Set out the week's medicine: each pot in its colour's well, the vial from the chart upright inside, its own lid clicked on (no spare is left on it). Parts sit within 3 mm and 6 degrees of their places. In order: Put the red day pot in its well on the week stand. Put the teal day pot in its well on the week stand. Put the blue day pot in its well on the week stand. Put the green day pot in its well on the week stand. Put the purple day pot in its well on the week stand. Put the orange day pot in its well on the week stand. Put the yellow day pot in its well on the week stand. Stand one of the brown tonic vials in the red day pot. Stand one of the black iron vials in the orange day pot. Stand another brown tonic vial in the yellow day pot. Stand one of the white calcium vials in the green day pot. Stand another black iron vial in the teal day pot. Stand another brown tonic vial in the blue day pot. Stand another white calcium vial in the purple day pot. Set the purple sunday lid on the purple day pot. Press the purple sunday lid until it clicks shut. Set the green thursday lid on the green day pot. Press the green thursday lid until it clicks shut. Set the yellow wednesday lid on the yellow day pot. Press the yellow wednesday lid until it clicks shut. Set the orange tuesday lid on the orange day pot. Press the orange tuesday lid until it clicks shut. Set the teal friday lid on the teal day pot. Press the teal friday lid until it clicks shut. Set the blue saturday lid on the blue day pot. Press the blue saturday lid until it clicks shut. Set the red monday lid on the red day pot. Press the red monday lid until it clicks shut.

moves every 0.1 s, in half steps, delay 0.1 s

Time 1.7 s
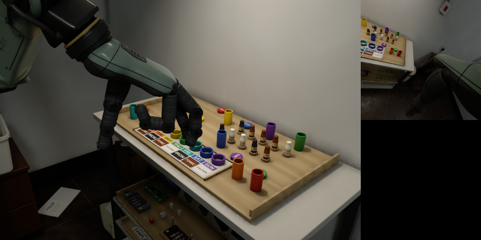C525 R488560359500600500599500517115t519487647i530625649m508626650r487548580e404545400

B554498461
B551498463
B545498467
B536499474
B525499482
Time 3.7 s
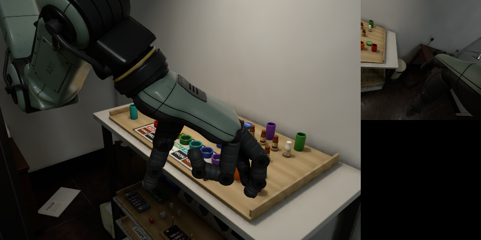C525 R508567337500600500600500499115t519487647i530625649m508626650r487548580e432550393

R500546500e498542502
R500540500e500540500
R500540500e500540500
R500540500e500540500
R500536502e500540500
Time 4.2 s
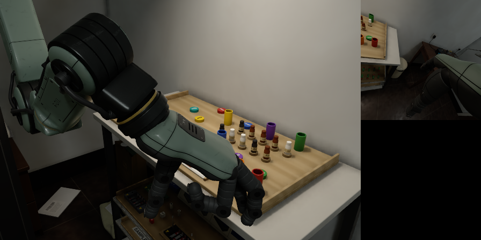C525 R508580337500600500600500499115t519487647i530625649m508626650r487548580e432561393

R500536502e500540500
R500538500e500540500
R500542500e500540500
R500538500e500540500
R500540500e500540500
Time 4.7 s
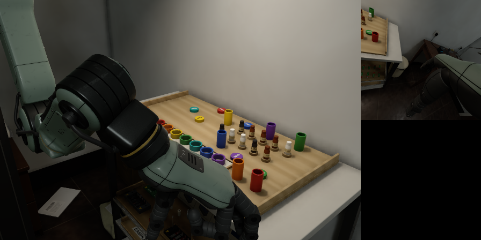C525 R508591337500600500600500499115t519487647i530625649m508626650r487548580e432572393

R500538500e500540500
R500536500e500540500
R500530500e503538497
R500520500e503528495
hold
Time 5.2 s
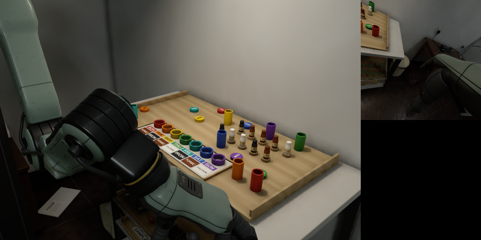C525 R508600337500600500600500499115t519487647i530625649m508626650r487548580e432583393

hold
hold
hold
hold
R507502513t500502501i500496501m500498500
R514502527t500505501i500492501m500494500
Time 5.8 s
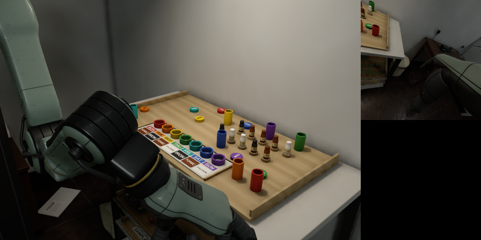C525 R508600337500600500600500499115t519487647i530625649m508626650r487548580e433585393

R530502551500498500500t500508501i500490500m500491500
R543502570t500510501i500490500m500490500
R548504583500498500500t500509501i500490500m500490500
R551504589t500506500i500490500m500490500
R551504589500498500500t500504498i500490500m500490500
